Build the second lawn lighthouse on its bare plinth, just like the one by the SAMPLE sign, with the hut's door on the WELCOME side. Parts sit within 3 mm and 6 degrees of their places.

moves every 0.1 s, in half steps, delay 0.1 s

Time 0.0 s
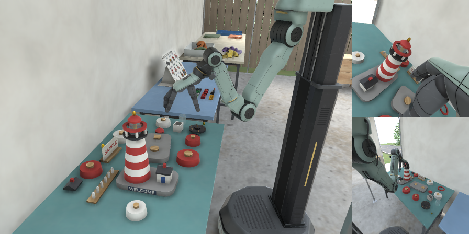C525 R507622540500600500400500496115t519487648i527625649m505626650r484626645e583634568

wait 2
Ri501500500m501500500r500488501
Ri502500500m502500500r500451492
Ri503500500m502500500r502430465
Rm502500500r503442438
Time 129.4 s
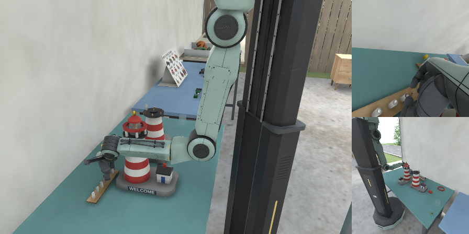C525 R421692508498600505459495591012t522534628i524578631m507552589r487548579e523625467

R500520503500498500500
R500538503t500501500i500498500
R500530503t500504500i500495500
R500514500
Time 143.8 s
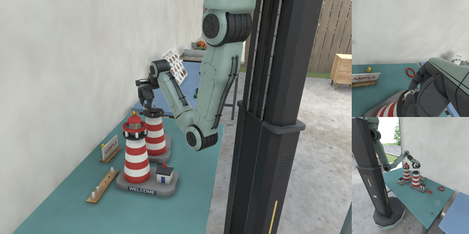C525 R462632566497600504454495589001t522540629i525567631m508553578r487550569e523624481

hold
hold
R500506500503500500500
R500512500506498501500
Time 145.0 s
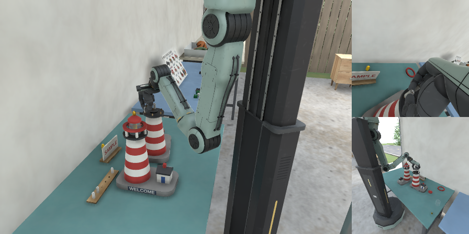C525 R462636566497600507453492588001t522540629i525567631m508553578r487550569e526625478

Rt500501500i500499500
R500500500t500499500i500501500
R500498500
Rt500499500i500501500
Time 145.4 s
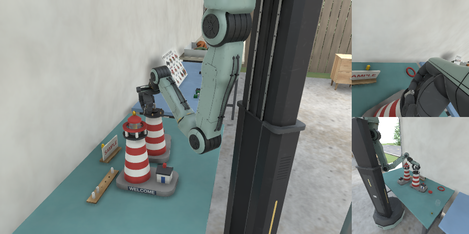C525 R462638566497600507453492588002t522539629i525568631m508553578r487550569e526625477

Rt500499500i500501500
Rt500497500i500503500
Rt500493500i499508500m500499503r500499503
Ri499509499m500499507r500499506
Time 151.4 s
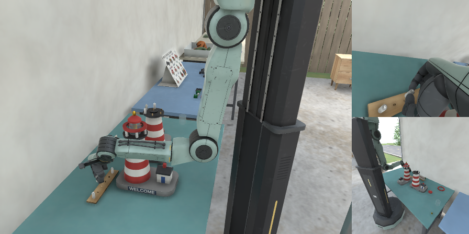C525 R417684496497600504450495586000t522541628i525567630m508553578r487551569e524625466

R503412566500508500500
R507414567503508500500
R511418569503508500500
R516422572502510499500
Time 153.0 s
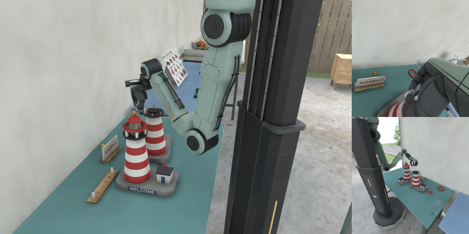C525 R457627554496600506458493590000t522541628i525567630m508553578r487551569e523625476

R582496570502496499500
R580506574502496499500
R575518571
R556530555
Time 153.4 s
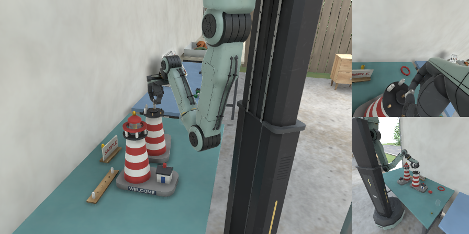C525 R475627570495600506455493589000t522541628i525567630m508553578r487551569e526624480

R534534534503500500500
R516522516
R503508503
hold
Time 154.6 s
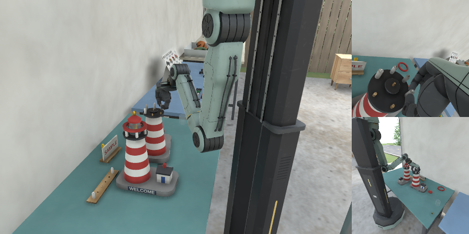C525 R482637576495600507454492588000t522541628i525567630m508553578r487551569e529625478

hold
R500504500
R500508500t500502500
R500504500t500501500i500499500
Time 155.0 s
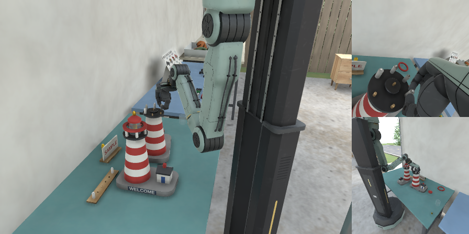C525 R482637576495600507454492588000t522541628i525567630m508553578r487551569e530625478

Rt500500499i500501500
Rt500499500
Ri500501500
Rt500499500i500501500
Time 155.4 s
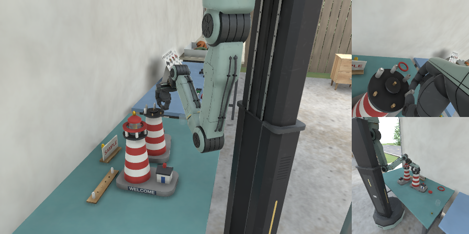C525 R482638576495600507454492588002t522540628i524568631m508553578r487551569e530625478

Rt500497500i499503500
Rt500493500i499509500m500500503r500499503
Rm500500507r500499506
Rt500498500m500500507r500498508
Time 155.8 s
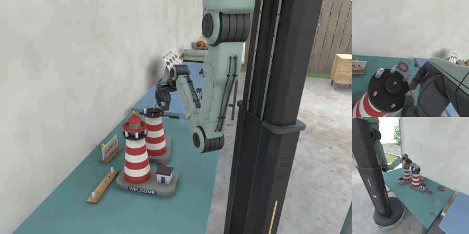C525 R482638576495600507454492588010t522535629i524575631m508553580r487550571e530625478

R500494500t500501500m499500507r500499506
R500472500m499500505r500499504
R495452497500502500500
R475450482500504500500m500500502r500500502
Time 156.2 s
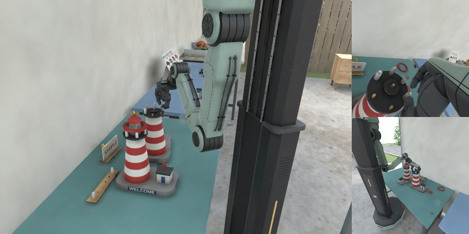C525 R482633576495600507454492588012t522534629i523578631m508552588r487548578e529625479

R451460463499504498500
R430478447499504498500
R416494440498506501500
R415506438498506501500
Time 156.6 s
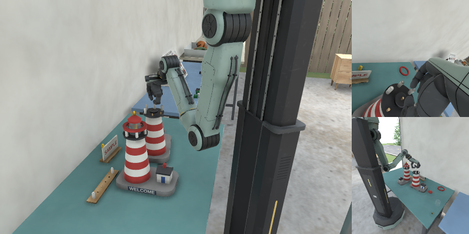C525 R470626567496600507457492590012t522535629i523578631m508552589r487549580e526624481

R414514441499506498500
R414522441499506498500
R414528441498504501500
R419534440498504501500
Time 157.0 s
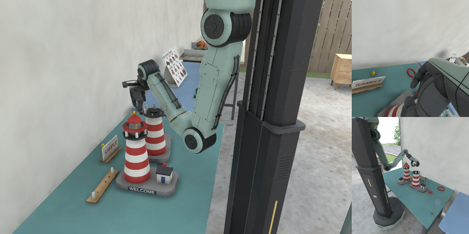C525 R451630554497600506462493592012t522535629i523578631m508552589r487549580e521624478

R423540439498504501500
R429546437498504501500
R435550434500504500500
R442554431500504500500
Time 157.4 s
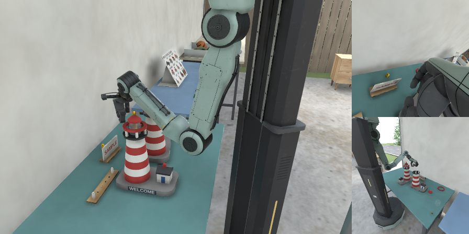C525 R436638542497600506465493593012t522535629i523578631m508552589r487549580e518624475

R448558429
R456560425
R462560423498500501500
R469562422
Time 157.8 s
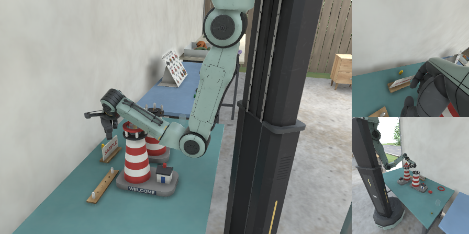C525 R423653524498600506467493594012t522535629i523578631m508552589r487549580e517624471

R473564421497498500500
R479566419497496500500
R483564418498496501500
R487566419498494501500
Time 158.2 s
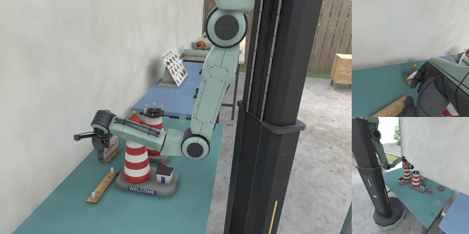C525 R417665508498600506466494594012t522535629i523578631m508552589r487549580e517624467

R492568421497494500500
R494572424497494500500
R495572429498492501500
R498566447
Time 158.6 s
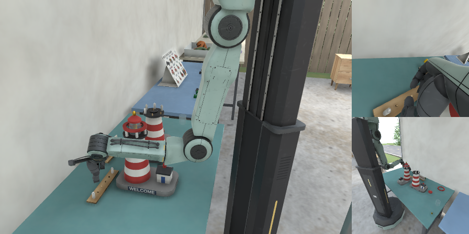C525 R415683488498600505461494592012t522535629i523578631m508552589r487549580e518625465

R499552467497496500500
R498528486
hold
R498500501500500500500
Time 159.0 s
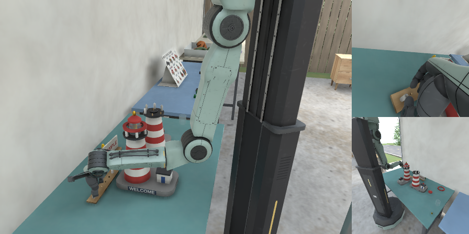C525 R415692482498600505459495591012t522534629i523578631m508552589r487549580e517624463

hold
hold
R502520499
R502540499t500502500i500498500
R500532500t500505500i500495500
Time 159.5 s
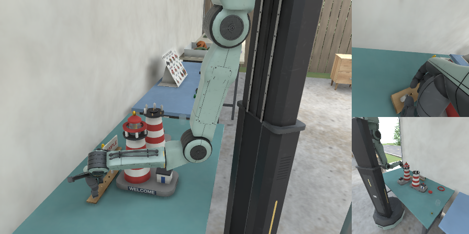C525 R415694482498600505459495591012t522534629i523578631m508552589r487549580e517624463

R500514500i500495500
Ri501494500
Ri501494500
R500500500t500501500i501494500
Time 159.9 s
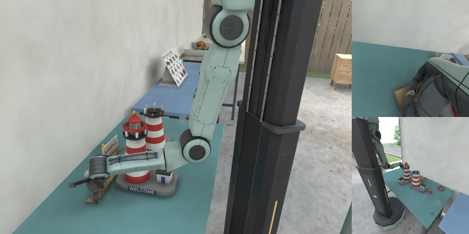C525 R415698482498600505459495591005t522539629i524573631m508552589r487549580e516624463

Rt500502500i500494500
Rt501500500i500497499
Rt500501499i500498498m500500499r500500499
Rt501503498i501497497m500500496r500500496
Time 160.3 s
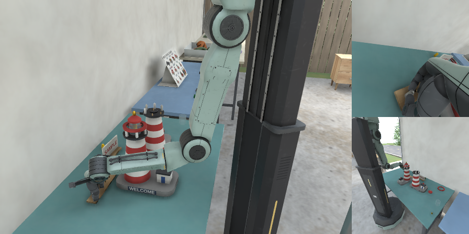C525 R415698482498600505459495591001t522540629i524567632m508552589r487549580e516624463

Rt500503498
Rt500504499i500496499m500500496r500500496
Rm500500496r500500497
Rm500500496r500500497
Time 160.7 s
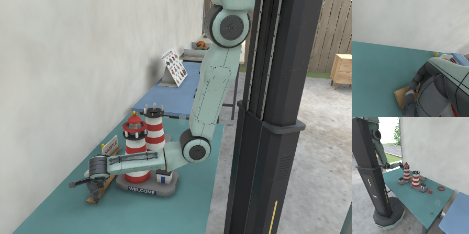C525 R415698482498600505459495591000t522540628i525567630m508552585r487549576e516624463

Ri501497498m500500496r500500497
Rm500500496r500501497
hold
hold
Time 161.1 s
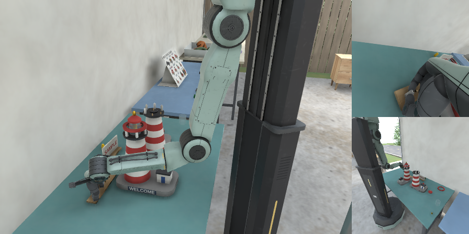C525 R415698482498600505459495591000t522540629i525567631m508553581r487549572e516624463

R500490500m500501499r500501498
R500480500
R502466506
R503452516500502500500
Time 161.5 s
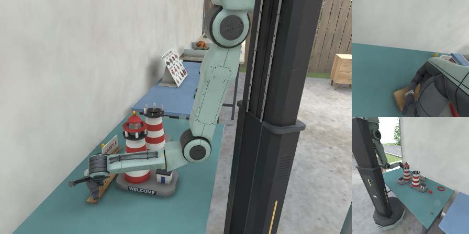C525 R415696482498600505459495591001t522540628i525567631m508553578r487550569e517624463

R507434536500504500500
R512422555500506500500
R515418565499506498500
R515418568499506498500
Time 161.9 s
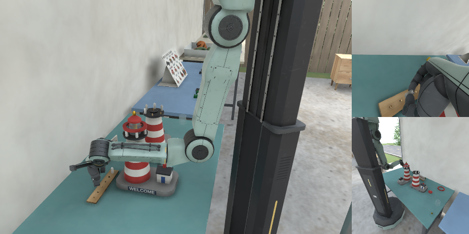C525 R416682490497600504461495592001t522540628i525567631m508553578r487551569e520625465

R516418570500506500500
R518420571502506499500
R517422574
R519424573502504499500
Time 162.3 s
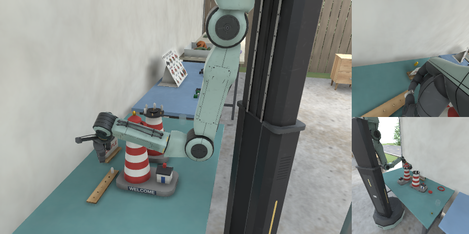C525 R420664505498600503465496594001t522540628i525567631m508553578r487551569e520625467

R523426575
R527428576
R536430574
R543432574
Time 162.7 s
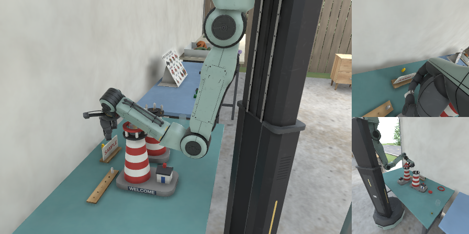C525 R425649519498600504467496594001t522540628i525567631m508553578r487551569e517624470

R552440571
R560448569500500500500
R571458566500496500500
R581466563502494499500
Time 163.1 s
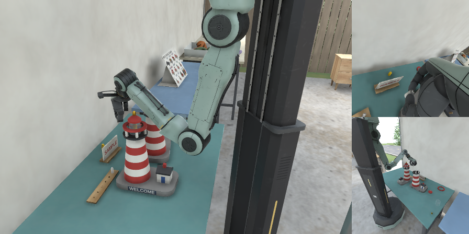C525 R437634538498600503467496594001t522540628i525567631m508553578r487551569e517624475

R587474560502492499500
R590480558500490500500
R589492554500490500500
R586502550502490499500
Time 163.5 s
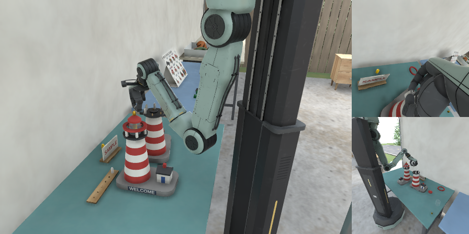C525 R456628551497600503460496592001t522540628i525567631m508553578r487551569e522625477

R566520539502490499500
R543532524
R522526511
R505508503502500499500
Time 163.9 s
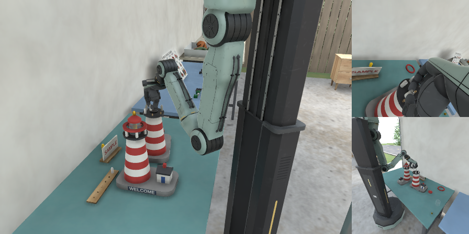C525 R471631560497600503454496589001t522540628i525567631m508553578r487551569e528625475

hold
hold
R500508500499500498500
R500516500499500496500t501504498i500497499
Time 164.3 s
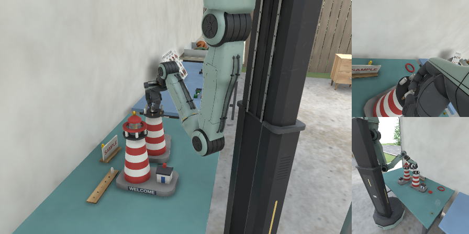C525 R471632560498600503454496589001t522540628i525567631m508553578r487551569e529625474

R499520498
R499516498
R500510500
hold
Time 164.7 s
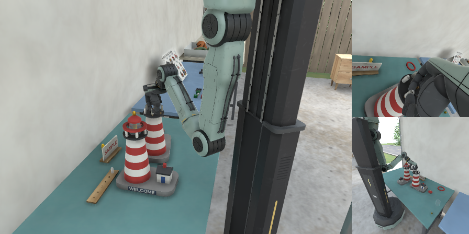C525 R471636560500600503454497589000t522541628i525567631m508553578r487551569e529625473

hold
hold
R500504500
R500508500t500503499i500497499
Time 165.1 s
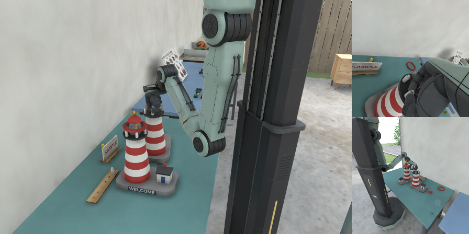C525 R471637560500600503454497589000t522541628i525567631m508553578r487551569e530626473

Rt500501500i500499500
Rt500499500i500501500
hold
Rt500499500
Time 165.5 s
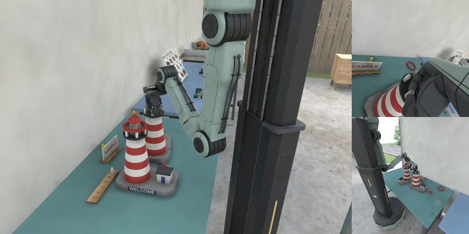C525 R471638560500600503454497589002t522540628i524568631m508553578r487551569e530626472

Rt500499500i500501500
Rt500497500i499503500
Rt500493500i499509499m500499503r500499503
R500498500t500493501i499509499m500499507r500499506
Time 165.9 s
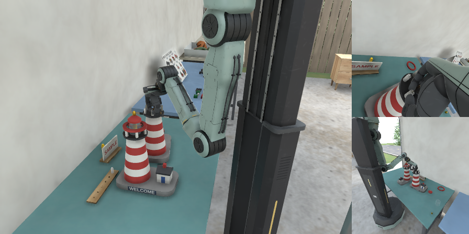C525 R471638560500600503454497589004t522538628i524569631m508553578r487551569e530626472

Rt500497500m500499508r500499507
R500494500t500501500m500500507r500499506
R502474499t500502500m500500505r500499505
R497454497501500502500
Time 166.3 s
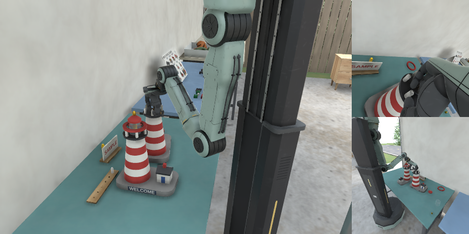C525 R471637560500600503454497589013t522533628i523578630m508552586r487549576e530626473

R477452488501508502500
R455462477500516500500
R435484468500522500500
R421506462500526500500
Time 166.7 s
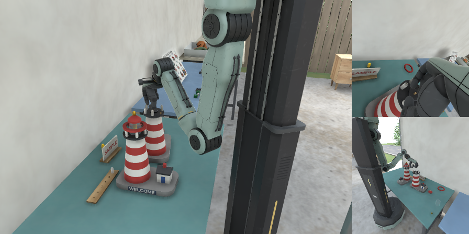C525 R467628558499600504460496591012t522534629i523578630m508552589r487548579e525625477

R419526458500528500500
R420540460500528500500
R425550461500526500500
R427554459500524500500
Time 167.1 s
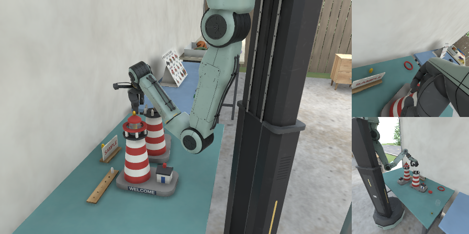C525 R449632549500600504480496598012t522534629i523578630m508552589r487548579e518624477

R432556455500524503500
R438558450500524503500
R445560444501524502500
R452562439500526500500
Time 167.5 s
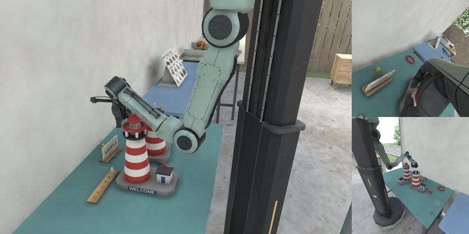C525 R434645539501600504499496600012t522534629i523578630m508552589r487548579e511623475

R464572444498524501500
R474582454500522503500
R488590471498516501500
R498594486498508501500
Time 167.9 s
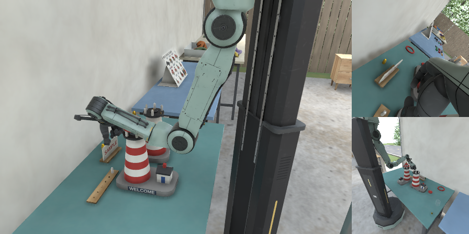C525 R425661527501600505518495598012t522534629i523578630m508552589r487548579e506621473

R505598496498504501500
R503596500501502502500
R501582502
R502562499
